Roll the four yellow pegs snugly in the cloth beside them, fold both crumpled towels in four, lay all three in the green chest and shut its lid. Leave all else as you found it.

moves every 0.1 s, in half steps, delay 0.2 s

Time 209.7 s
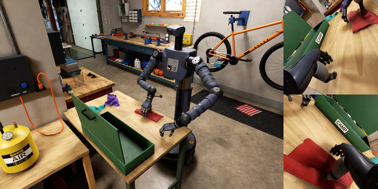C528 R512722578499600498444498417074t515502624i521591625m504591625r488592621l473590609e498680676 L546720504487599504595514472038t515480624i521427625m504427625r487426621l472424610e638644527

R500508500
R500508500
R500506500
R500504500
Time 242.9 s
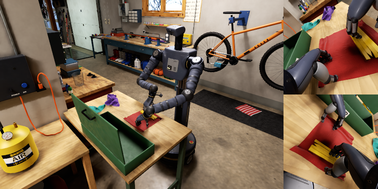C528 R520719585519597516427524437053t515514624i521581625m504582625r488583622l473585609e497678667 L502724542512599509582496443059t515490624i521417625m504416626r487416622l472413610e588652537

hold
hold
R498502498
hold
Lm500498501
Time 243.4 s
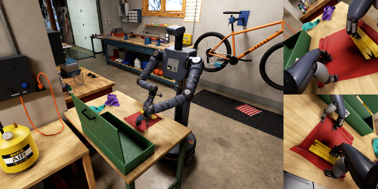C528 R520719585519597516427524437056t514512624i521582626m504583625r488583622l473585609e497678667 L502724542512599509582495442059t515490624i521417625m504415625r487416622l472413610e588652537

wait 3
R502502502
R504502504500500502500
R505502506
R507504507498500502500 Lm499498501
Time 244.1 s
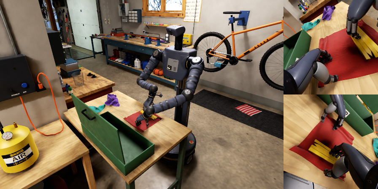C528 R520719586518597516426524437056t514512624i521582626m504583625r488583622l473585609e497678668 L502724542512599509582495443059t515490624i521417625m504416625r487416622l472413610e588652537

R509504507496500504500
R511504507496500504500
R509504507496500502500
R509504507496500502500 Lm499499502
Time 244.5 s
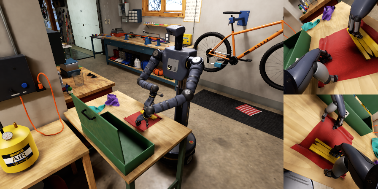C528 R522720587515598513426520436056t514512624i521583625m504583625r488583622l473585609e498679669 L502724542512599509582495443059t515490624i521417625m504416625r487416622l472413610e588652537

R509504507
R507504505500500502500
R502502502500500502500 Lm499498501
Rm500499501
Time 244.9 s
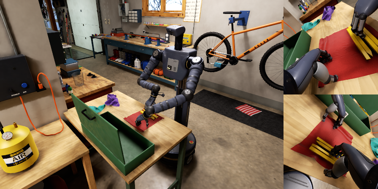C528 R523720589513598512425518436056t514512624i521583626m504583625r488583622l473585609e498680671 L502723542512599509582495443059t515490624i521417625m504416626r487416622l472413610e588652537

hold
Lm499498500
L502508498
Rt501500500i500499500m500499500r500499500l500499500
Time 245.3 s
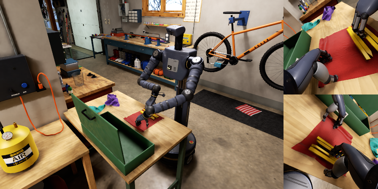C528 R523720589513598512425517436056t514512624i521583626m504582626r488583622l473585609e498680670 L502724542512599509582496442059t515490624i521417625m504416626r487416622l472413610e588652537

R498502498498500500500
R496502498496500502500t500503500i500497500m500497500r500497500l500496500
R494504497494500505500t500507500 Lm500497501
R493504495493500509500t501514499i500493500m500496499r500495500l500495500
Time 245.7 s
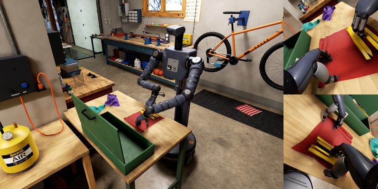C528 R523720589512599511425516436055t515512624i521582626m504581626r488582622l473584609e498680671 L502724542512599509582495442059t515490624i521417625m504416625r487416622l472413610e588652537

R494506497493500511500t502522496i500489498m500493498
R494508499491498511500t501522495i500487498m500492498r500495500l500496500
R494510499491500509500t499497501i500499500m500500501 Lm499497501
R496512500491500509500t499487503m500500501r500497500l500497500
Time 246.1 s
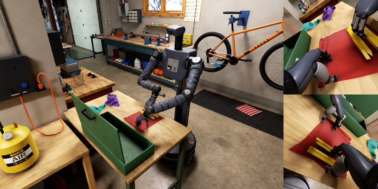C528 R522721588506600506425508435029t516530622i521572624m504575624r488577622l473579609e498680673 L502724542512599509582495443059t515490624i521417625m504416625r487416622l472413610e588652537

R500512500491500509500t499486503m500500501
R502512500493500509500
R500508500
R500506500498500502500
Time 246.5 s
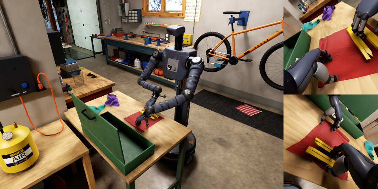C528 R521723588499600499425498434036t515522624i521573625m504573625r488574622l473576609e499681675 L502724542512599509582495443059t515490624i521417625m504416625r487416622l472413610e588652537

hold
hold
R498502500500500500500
Rt500504500i500497500m500496500r500496500l500495500
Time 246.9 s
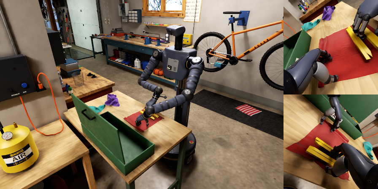C528 R521724588497600497425496434037t515521624i521573625m504573625r488574622l473575609e500681675 L502724542512599509582495443059t515490624i521417625m504416625r487416622l472413610e588652537

Rt500505500i500496500r500495500
Ri500496500m500495500r500495500l500495500
Rt500504500i500496500m500495500r500495500l500495500
Rt500503500i500496500m500495500r500495500l500495500
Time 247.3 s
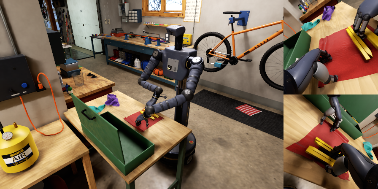C528 R521724588497600497425496434029t515525624i521569625m504568625r488568622l473570609e500681675 L502724542512599509582495443059t515490624i521417625m504416625r487416622l472413610e588652537

Rt500503500i500496500m500495500r500495500l500495500
Rt500499500i500496500m499500500r500495500l500495500
Ri500496500m500501500r500495500l500495500
Rt500501500i500501500m500499500r500499500l500497500
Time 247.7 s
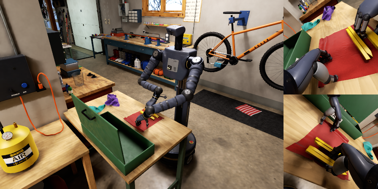C528 R521724588497600497425496434024t515525624i521565625m504565625r488563622l473563609e500681675 L502724542512599509582495443059t515490624i521417625m504416625r487416622l472413610e588652537

R500502500t500505499i500499499m500497499r500498499
Rt500511498i500497499m500496499r500498499
Rt501515496i500493498m500496498
Rm500496499
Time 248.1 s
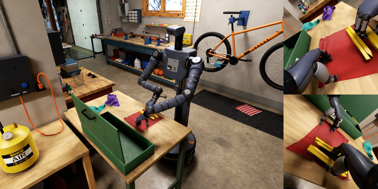C528 R521724588497600497425496434022t515527624i521565625m504563625r488562622l472561609e500681675 L502724542512599509582495443059t515490624i521417625m504416625r487416622l472413610e588652537

Rt501514497
hold
Rl500499500
Rt501514496i499492498m501495498
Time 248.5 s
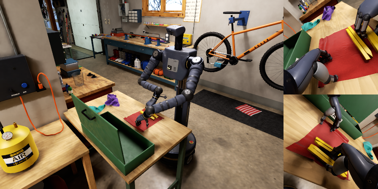C528 R521724588497600497425496434021t516528624i521565625m504563625r488562622l472561609e500681675 L502724542512599509582495443059t515490624i521417625m504416625r487416622l472413610e588652537

Rl500499500
hold
Rt500514496i500492498m500495499
hold
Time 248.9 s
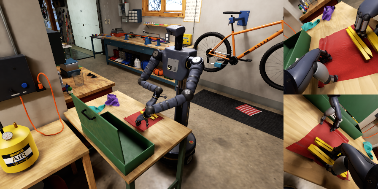C528 R521724588497600497425496434021t516528624i521565625m504563625r488562622l472560609e500681675 L502724542512599509582495443059t515490624i521417625m504416625r487416622l472413610e588652537

hold
Rt500515496 Lm499497502
Rm500495498
hold
hold
hold
Lm500496501
Lm500496500
hold
hold
Lm499497501
hold
hold
hold
hold
hold
hold
hold
hold
hold
hold
Lm499497501
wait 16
R500498498
R500494498 Lm499497502
R498488498
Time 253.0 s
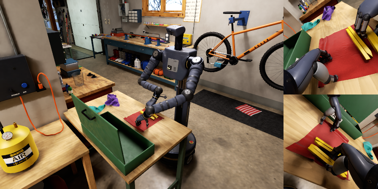C528 R521724588497600497425496434021t516528624i521565625m504563625r488562622l472560609e500681675 L502724542512599509582495443059t515490624i521417625m504416625r487416622l472413610e588652537

R498482498498500502500
R496478496e491492491 Lm499497501
R493480493500500500500
R491488493
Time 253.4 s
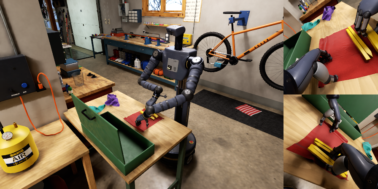C528 R521720587496600496425495435021t516528624i521565625m504563625r488562622l472560609e499680674 L502723542512599509582495443059t515490624i521417625m504416626r487416622l472413610e588652537

R493492493
hold
hold
hold
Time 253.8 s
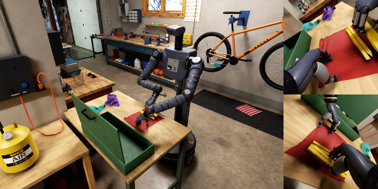C528 R520718586496600497425495434021t516528624i521565625m504563625r488562622l472560609e498680673 L502724542512599509582495442059t515490624i521417625m504416626r487416622l472413610e588652537

Lm499496500
hold
hold
Lm500497501
hold
hold
hold
hold
Lm499497501
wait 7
Lm499498502
hold
hold
hold
hold
hold
Lm500497501
hold
Lm500496500
hold
hold
Lm499497501
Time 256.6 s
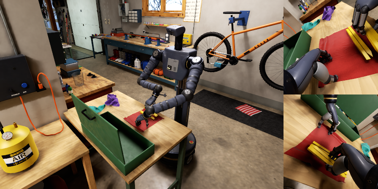C528 R520718586496600497425495434021t516528624i521565625m504563625r488562622l472560609e498680673 L502724542512599509582495443059t515490624i521417625m504416626r487416622l472413610e588652537

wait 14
Lm499498502
hold
hold
Lm499497501
hold
hold
hold
R496500496500498500500
R491500493500496500500
R487500487500492500500
R482498484500488500500 Lm500497500
R478500480502486500500
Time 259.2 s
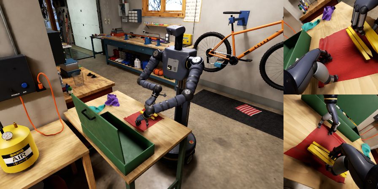C528 R519718585496600497426495433021t516528624i521565625m504563625r488562622l472560609e497679673 L502724542512599509582495443059t515490624i521417625m504416626r487416622l472413610e588652537

R476502479500486500500
R478504480500488498500
R480504482500490498500 Lm499497501
R484504486500494500500
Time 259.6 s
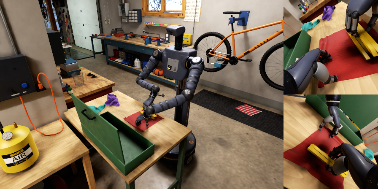C528 R514719581497600497433495426021t516528624i521565625m504563625r488562622l472560609e493676673 L502724542512599509582495443059t515490624i521417625m504416625r487416622l472413610e588652537

R491506491500496500500
hold
hold
R498500500
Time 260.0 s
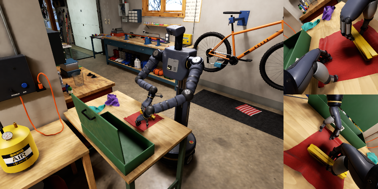C528 R512720579497600497437496423021t516528624i521565625m504563625r488562622l472560609e492675672 L502724542512599509582495443059t515490624i521417625m504416625r487416622l472413610e588652537

hold
hold
hold
hold
Lm499497502
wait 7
Lm500497501
hold
Lm500497500
hold
hold
Lm499497501
hold
hold
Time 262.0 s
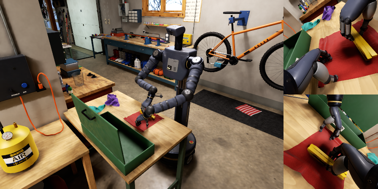C528 R512720579497600497437496423021t516528624i521565625m504563625r488562622l472560609e492675672 L502724542512599509582495443059t515490624i521417625m504416625r487416622l472413610e588652537

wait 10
Lm499498502
hold
hold
Lm499497501
hold
hold
hold
hold
hold
hold
hold
Lm500496500
hold
hold
hold
Lm499497501
hold
hold
hold
hold
hold
Lm499498502
hold
hold
hold
hold
hold
hold
hold
Lm500497501
Lm500497500
hold
hold
Lm499497501
hold
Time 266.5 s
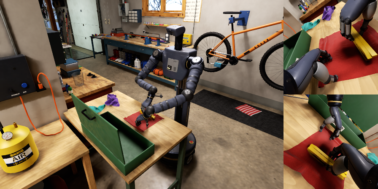C528 R512720579497600497437496423021t516528624i521565625m504563625r488562622l472560609e492675672 L502724542512599509582495443059t515490624i521417625m504416625r487416622l472413610e588652537

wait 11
Lm499497502
hold
hold
Lm499497501
hold
hold
hold
hold
hold
hold
hold
R498504498498500502500
Lm500497500
R500506500
R500504498
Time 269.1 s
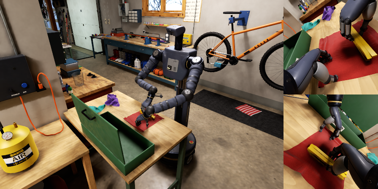C528 R511720579496600496437494423021t516528624i521565625m504563625r488562622l472560609e492675673 L502724542512599509582495443059t515490624i521417625m504416626r487416622l472413610e588652537

R500504498498500500500
hold
hold
Lm499497501
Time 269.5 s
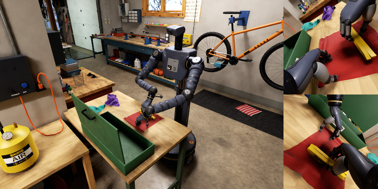C528 R511721578496600495437494423021t516528624i521565625m504563625r488562622l472560609e492676673 L502724542512599509582495443059t515490624i521417625m504416625r487416622l472413610e588652537

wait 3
Lm499497502
Rt500510498i500494499m500497499
R498502500502500502500t500503500i500498500m500499500r500499500
Rt500499500i500501500m500501500r500501500l500501500
Rt500498500i500503500m500502500r500503500l500503500
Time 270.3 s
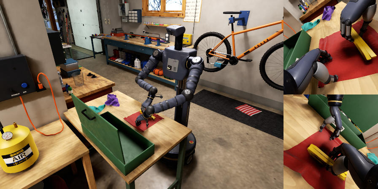C528 R511721578496600495437494423022t516527625i521565626m504563626r488562622l472560609e492676673 L502724542512599509582495443059t515490624i521417625m504416626r487416622l472413610e588652537

Rm500502500
hold
Rt500498500i500502500m500503500r500503500l500502500
Ri500501500r500502500l500502500 Lm500497501
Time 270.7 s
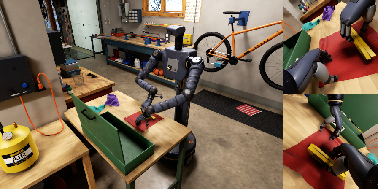C528 R511721579495600496437494423027t516525625i521568626m504565626r488564622l472563609e492676673 L502724542512599509582495443059t515490624i521417625m504416626r487416622l472413610e588652537

Rt500499500m500504500r500504500l500504500
Rr500504500l500507500
Rt499497500i500504500m500505500r500507500l500510500 Lm499497500
hold
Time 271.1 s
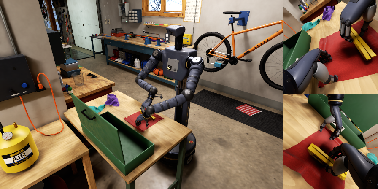C528 R511721578495600496437494423030t516524625i521569626m504569626r487568622l472567609e492676673 L502724542512599509582495443059t515490624i521417625m504416626r487416622l472413610e588652537

hold
hold
Rt500498500i500502500m500502500r500502500l500502500
R500496500
R500494500r500501500
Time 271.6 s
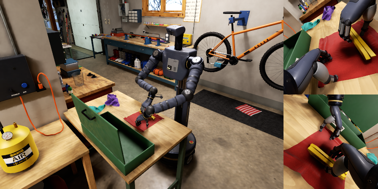C528 R511721578495600496437494423038t515521625i521573626m504573626r487574622l472575609e492676673 L502724542512599509582495443059t515490624i521417625m504416625r487416622l472413610e588652537

Lm500497501
hold
R498500498
Lm499498502
R500498498
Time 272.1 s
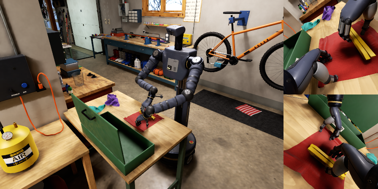C528 R511720579495600496437494423040t515519625i521574626m503575626r487575622l472577609e492675672 L502724542512599509582495443059t515490624i521417625m504416625r487416622l472413610e588652537

R500494500
R500486500500500498500t500499500i500501500l500501500e492492497
R498474498
R498466498
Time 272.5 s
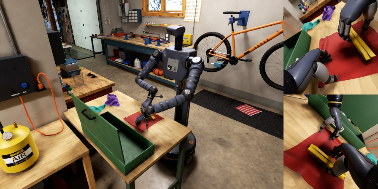C528 R512718579496600496437494423041t515519625i521575626m503575626r487575622l472577609e492675672 L502724542512599509582495443059t515490624i521417625m504416626r487416622l472413610e588652537

R498470504500498498500
R499478510 Lm500497501
R496484521498498498500 Lm500497500
R497486530498498498500
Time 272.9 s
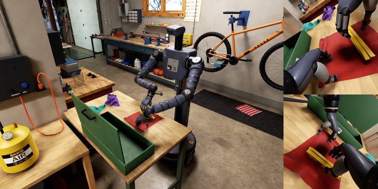C528 R511713579497600495437494422041t515519625i521575626m503575626r487575622l472577609e490673672 L502724542512599509582496443059t515490624i521417625m504416626r487416622l472413610e588652537

R497488543500498496500
R498490551500496496500 Lm499497501
R496494557e482484554
R496496555500498498500
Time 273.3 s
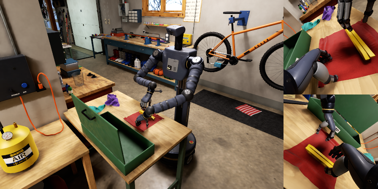C528 R511709588499600494439495421041t515519625i521575626m504575626r487575622l472577609e487672681 L502724542512599509582495443059t515490624i521417625m504416625r487416622l472413610e588652537

R496498541
R499500524
R499502510
hold
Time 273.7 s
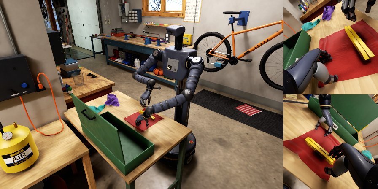C528 R510709597500600494439495421041t515519625i521575626m504575626r487575622l472577609e485669690 L502724542512599509582495443059t515490624i521417625m504416625r487416622l472413610e588652537

hold
L502504498l500501500
R498500500 L504496498m499498501
L506484495t500499500i500501501m500499501r500503500l500503500
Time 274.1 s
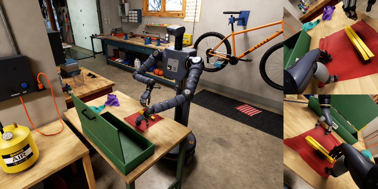C528 R510709598500600494439495421041t515519625i521575626m504575626r487575622l472577609e485669691 L502724542512599509582495443059t515490624i521417625m504415625r487416622l472414610e588652537

R498500502500498500500 L507470493500496500500t500495500i500503501m500502500r500506500l500506500
R496500504 L511458493498490502500t500498500i500502500m501504499r500502500l500501500
R497500506 L522460498498480502500t500496500i500502500m500502499r500503500l500503500
R499500506 L533466504498472502500t500492499i500505499m500503499r500503500l500503500
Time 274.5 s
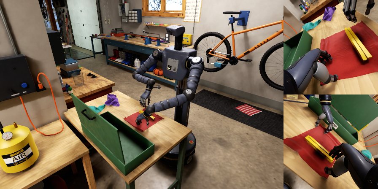C528 R510709598500600494440495420041t515519625i521575626m504575626r487575622l472577609e484669692 L504718540511599508584495445055t515487625i521419626m504416626r487420622l472418610e592650534

R498502504 L543472511498468504500t500500499i499500500m500502500r500499500l500499500e579480467
R496502504500498500500 L552476518498468504500t500502500i499500500m500502500r500499500l500498500
R497500506 L555482524498468504500i500498500
R497500506 L553486528498468504500t500500501i501500500l501501499
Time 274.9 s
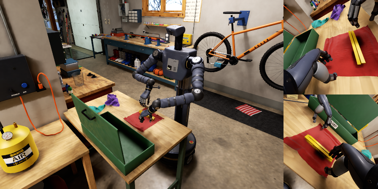C528 R509709599500600494440495420041t515519625i521575626m504575626r487575622l472577609e484668693 L512712542507599508594496465050t515485624i520420625m504419625r487420622l472418610e608646527

R497502506 L546492531498468504500t500499500i501501500m500502500
R495502507 L540496532498466502500i500501500m500500501r500501500l500501500
R496500504500498500500 L536498532498466502500t500495500i500503500m500501500
R496500504 L534500531498468502500t500499500i500502500m500502500r500502500l500501500
